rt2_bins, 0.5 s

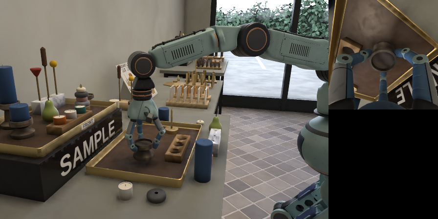R 499 464 77, -1 -1 -100, 97 26 -1, 57, tips 0 -36 146, 32 19 146, -32 18 147. Base. Camera 74 1124 428, 45 -84 -29, -88 -47 1

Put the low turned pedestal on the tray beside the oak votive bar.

0 128 128 112 129 127 128 178 128 128 128 128 128 128 128 128 128 128 128 128
